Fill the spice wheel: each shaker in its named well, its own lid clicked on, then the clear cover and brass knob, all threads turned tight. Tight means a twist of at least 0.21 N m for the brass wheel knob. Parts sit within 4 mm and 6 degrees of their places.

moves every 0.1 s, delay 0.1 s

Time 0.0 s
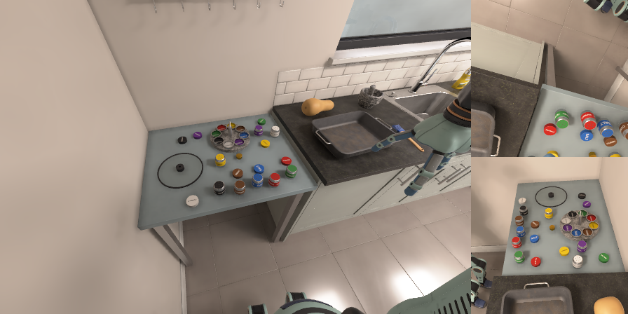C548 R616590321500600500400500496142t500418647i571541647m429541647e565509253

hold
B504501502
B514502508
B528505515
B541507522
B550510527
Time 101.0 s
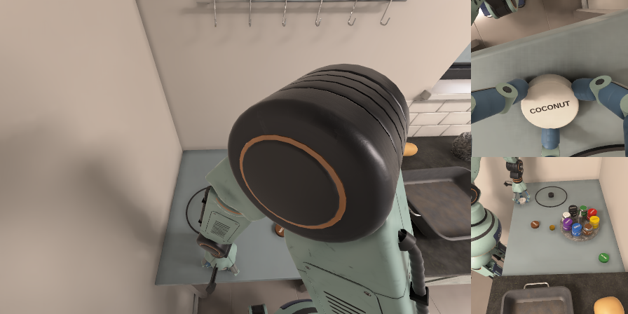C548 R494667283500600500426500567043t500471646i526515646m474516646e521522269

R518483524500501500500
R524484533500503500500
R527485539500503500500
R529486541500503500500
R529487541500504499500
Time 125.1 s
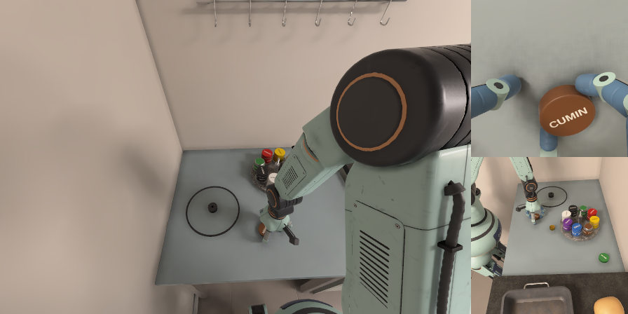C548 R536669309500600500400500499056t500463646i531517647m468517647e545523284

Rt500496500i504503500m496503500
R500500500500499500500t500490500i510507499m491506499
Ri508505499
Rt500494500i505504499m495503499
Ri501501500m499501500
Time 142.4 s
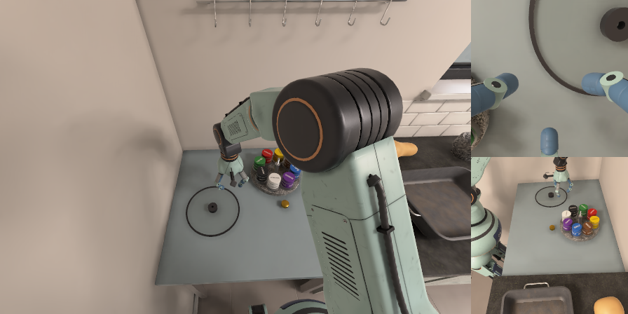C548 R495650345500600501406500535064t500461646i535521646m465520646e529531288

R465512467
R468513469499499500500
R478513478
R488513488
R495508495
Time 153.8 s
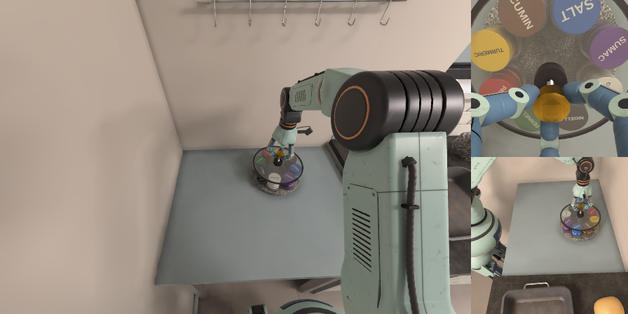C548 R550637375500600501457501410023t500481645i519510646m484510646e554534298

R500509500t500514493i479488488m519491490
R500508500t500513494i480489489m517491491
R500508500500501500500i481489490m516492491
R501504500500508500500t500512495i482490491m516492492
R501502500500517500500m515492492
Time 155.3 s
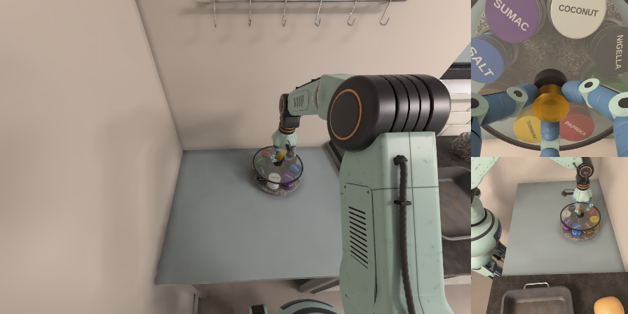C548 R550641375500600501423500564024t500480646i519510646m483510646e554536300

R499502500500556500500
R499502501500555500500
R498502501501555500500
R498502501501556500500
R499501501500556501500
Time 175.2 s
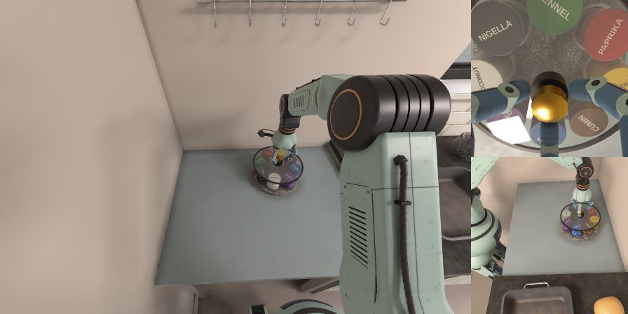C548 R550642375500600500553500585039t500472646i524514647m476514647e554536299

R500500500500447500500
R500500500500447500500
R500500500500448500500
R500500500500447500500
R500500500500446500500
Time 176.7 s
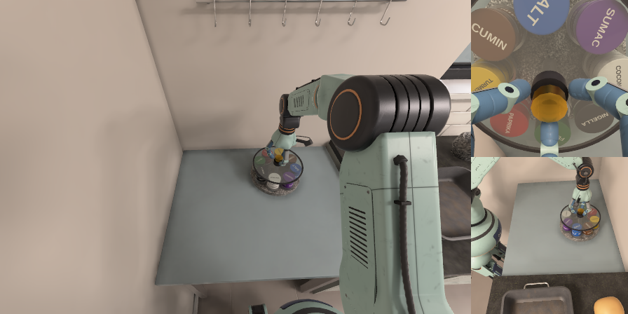C548 R550642375500600500437500422039t500472646i524514647m476514647e554536299

R500500500500450500500
R500500500500470500500
R500500500500489500500
hold
hold
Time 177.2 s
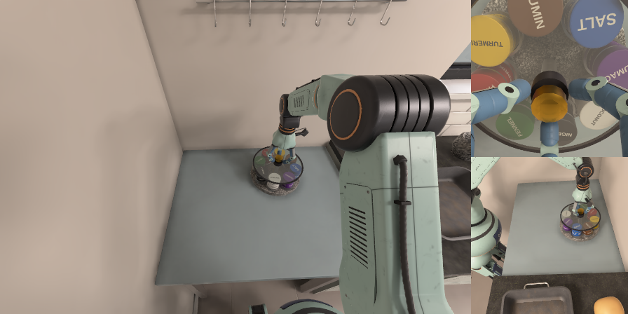C548 R550642375500600500481500402039t500472646i524514647m476514647e554536299

Rt500505500i495497500m504498500
R500501501500501500500
Rt500505500i495497500m504497500
R500500500500501500500t500505500i495497500m505497500
Rt500504500i495497500
R500500500500502500500t500501500i497499499m502499499
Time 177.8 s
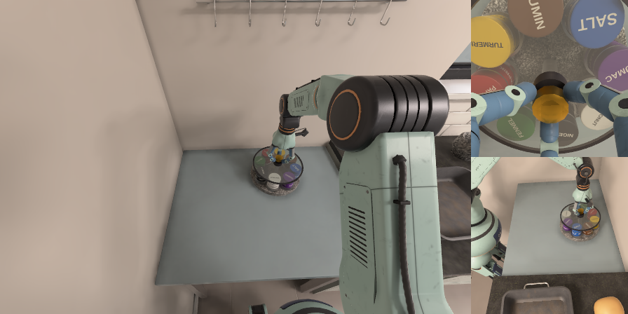C548 R550642375500600500479500402028t500479647i519511648m480511647e554536300

R500500500500508500500t500505498i492496496m507496497
R500501500500517500500t500510495i487492492m513493493
R500500500500532500500t500512494i484491491m515491492
R500500500500546500500
R500499500500552500500
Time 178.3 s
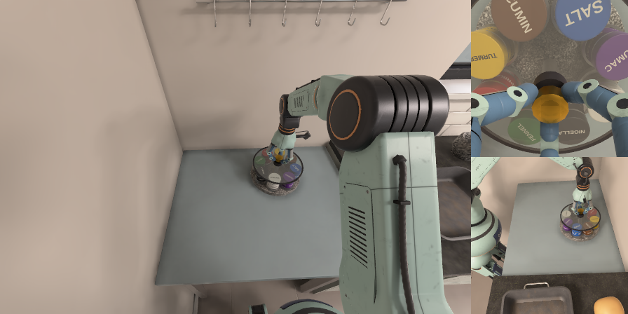C548 R550642375500600500445500417025t500480646i518510647m482510646e554536300

R500499500500553500500i484492492
R500499500500553500500
R500499500500553500500
R500499500500554500500
R500499500500553500500
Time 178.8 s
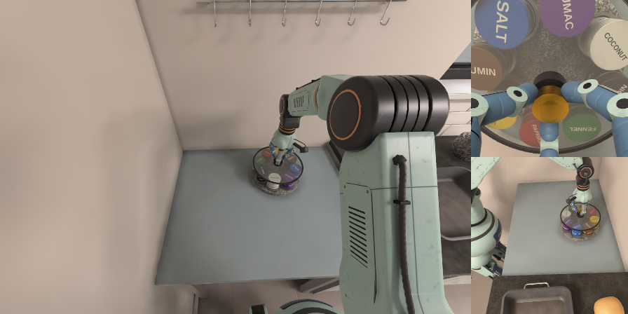C548 R550642375500600500400500502025t500480646i518510647m482510646e554536300

R500499500500553500500
R500499500500553500500
R500499500500553500500
R500499500501553500500
R500499500501553500500
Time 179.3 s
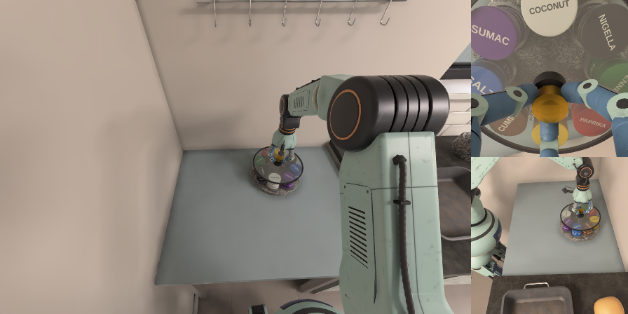C548 R550642375500600500448500585025t500480646i518510647m482510646e554536299

R500499500500553500500
R500499501500553500500
R500499501500554500500
R500499501500553501500
R500499501500552500500
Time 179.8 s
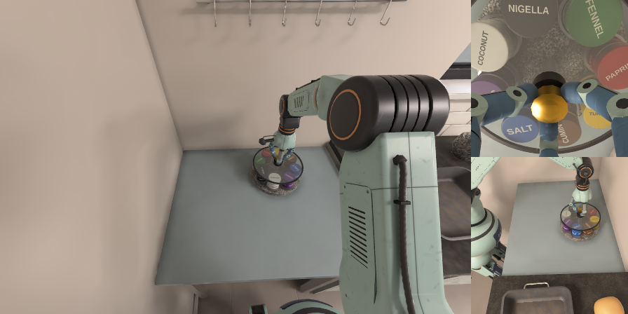C548 R550642375500600500544500590025t500479646i518510647m482510646e554536300

R500499500500554500500
R500499500501554500500
R500499501501554500500
R500499501500553500500
R500499501500553500500
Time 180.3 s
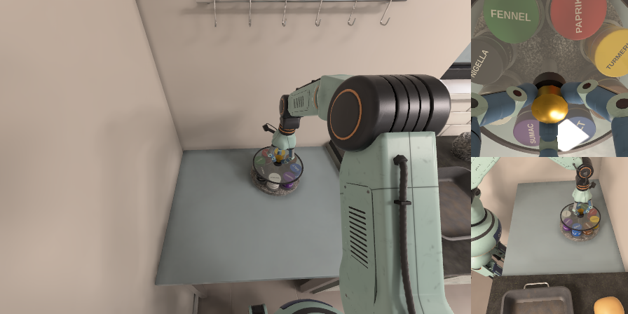C548 R550642375500600500600500510025t500479646i518510646m482509646e554536300

R500499501500552500500
R500499500500553500500
R501499500500553500500
R501499500500553500500
R500499500500550500500
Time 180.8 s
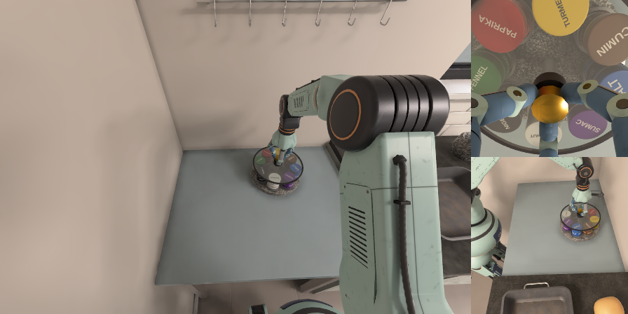C548 R550642375500600500562500422025t500480646i518510646m482510646e554536300

R500498500500531500500
R500498500500511500500
hold
hold
hold
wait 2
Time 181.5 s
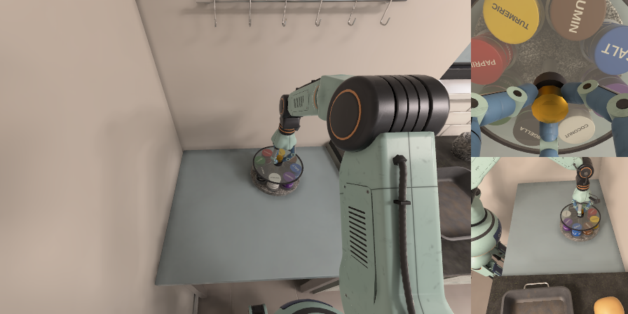C548 R550642375500600500529500404025t500480646i518510647m482510646e554536299

R501497500
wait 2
Rt500509496i489494494m511495495
R500498500t500503499i496498499m504498499
Rt500499500i501501500m499500500
R500498500500498500500t500497500i503501500m497501500
R501499500500492500500t500495499i504502499m496502499
R500500500500483500500t500494500i506503499m496503499
R500500500500468500500i504502500m497503500
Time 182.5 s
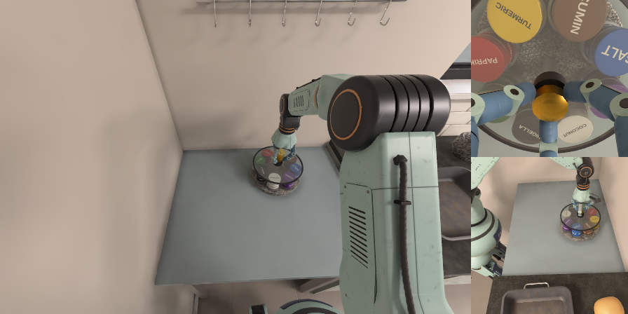C548 R550642375500600500538500407034t500475646i521512646m478512646e554536300

R500500500500456500500
R500500499500451500500
R500501499500449500500
R500500500500448500500
R500500500500449500500
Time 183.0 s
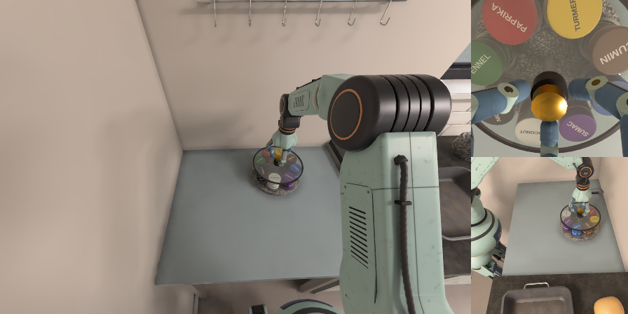C548 R550642375500600500595500468040t500472646i525514647m476514646e554536299

R500500500500450500500
R500500500500449500500
R500500500500450500500
R500500500500449500500
R500500500500449500500
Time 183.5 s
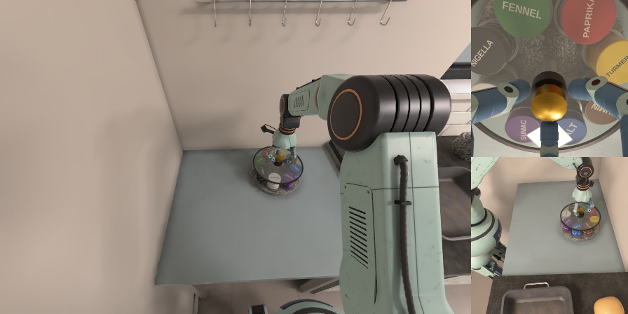C548 R550642375500600500580500560040t500472646i525514647m476514646e554536299

R500500500500450500500
R500500500500449500500
R500500500500449500500
R500500500500449500500
R500500500500448500500
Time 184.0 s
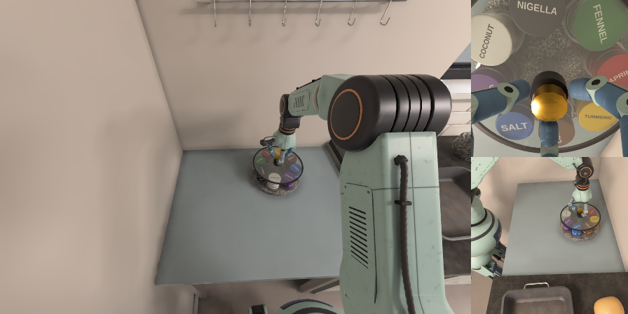C548 R550642375500600500497500600040t500472646i525514647m476514646e554536299

R500500500500448500500
R500500500500449499500
R500500500500449499500
R500500500500449500500
R500500501500449500500
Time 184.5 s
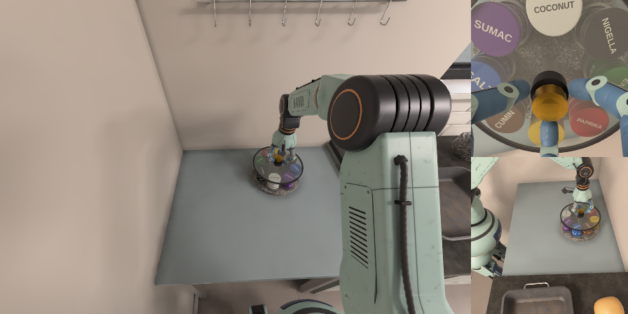C548 R550642375500600500415500553040t500472646i525514647m476514646e554536299

R500500500500450500500
R500500500500449500500
R500500500500453500500
R500500500500471500500
R500500500500490500500
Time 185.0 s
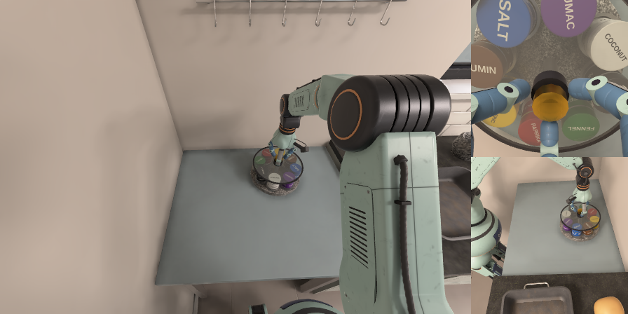C548 R550642375500600500406500467040t500472646i525514647m476514646e554536300

hold
hold
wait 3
R500501500
hold
R500501500
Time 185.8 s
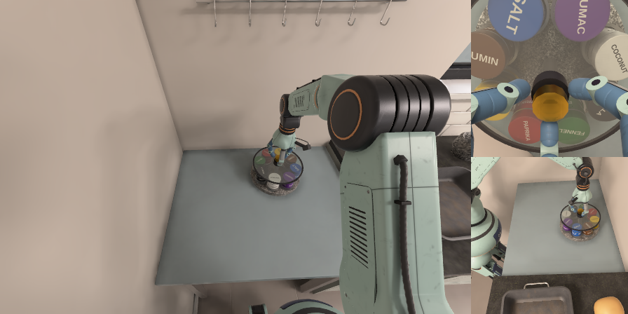C548 R550642375500600500407500463040t500472646i525514647m476514646e554536300

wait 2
Rt500504500i495498500m504498500
hold
R500500499500501500500t500504500i495498500m504498500
Rt500504500i495497500m504498500
Rt500504500i496497500m504498500
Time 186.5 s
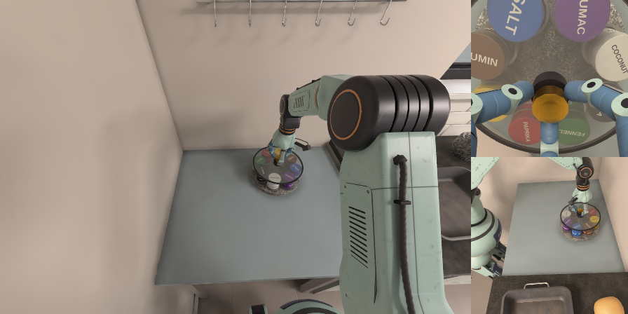C548 R550642375500600500407500464031t500476646i520512647m479512647e554536299

R500500500500502500500t500504501i495497500m500500499
R500500500500509500500t500502499i495497498m505497498
R500500500500517500500t500509496i487493493m513492494
R499501500500531500500t500511494i484491490m517490492
R500500500500544500500i484492491m515491493
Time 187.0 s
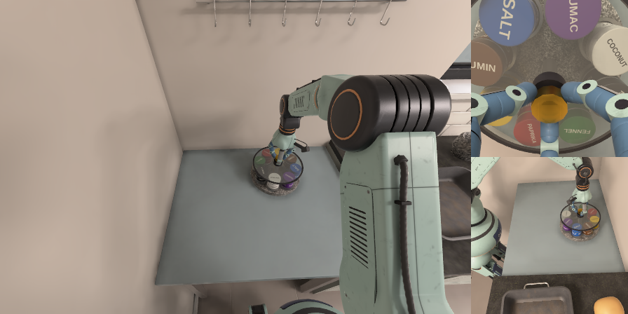C548 R550642375500600500401500483026t500479646i518510647m481511646e554536299

R500500500500549500500t500512494i483492491m515492492
R500500500500550500500t500513494i481491490m517491491
R500499500500550500500t500515493i479489488m519489489
R500499500500551500500i478489487m520489489
R500499500500551500500
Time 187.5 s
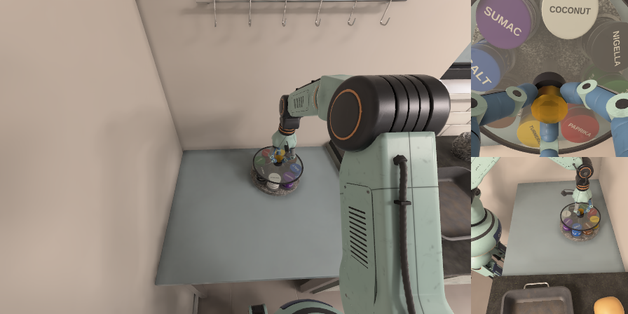C548 R550642375500600500428500570025t500480646i518509646m482510646e554536299

R500499500500550500500
R500499500500551500500
R500499500500551500500
R500499500500550501500
R500499500500551501500
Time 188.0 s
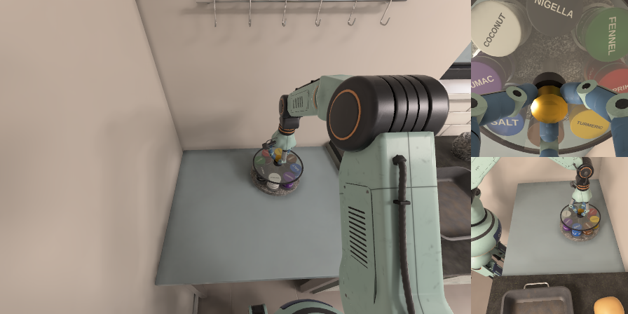C548 R550642375500600500515500599025t500480646i517509646m482510646e554536300

R500499500500552500500
R500499500500549500500
R500499500501537500500
R500499500500525500500t500516492i476492487m517487489
R500499501500519500500
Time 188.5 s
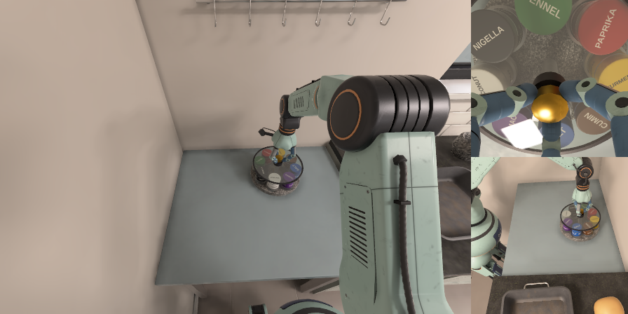C548 R550643375500600500583500556025t500479646i519507646m485513646e554536300

R500499501500519500500i474494487m515484490
R500499500500519500500
R500499499500519500500i475498488m515481489
R500499499500519500500
R501499499500518500500i474500488m513479489
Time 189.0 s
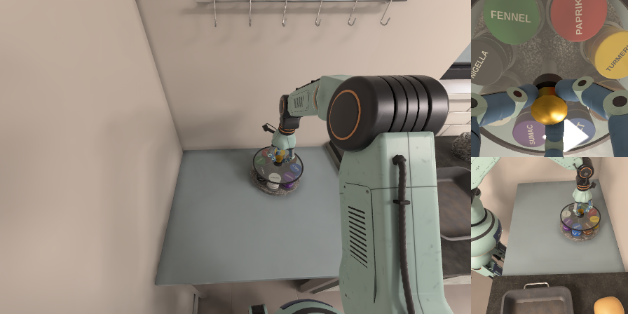C548 R550643375500600500597500524023t500480645i518504646m485515646e554536300

R501499499500519500500
R500499499500519500500i473502488m512477489
R500499499500519500500
R500499499500519500500t501514493i473504487m512475488
R500499498500519500500
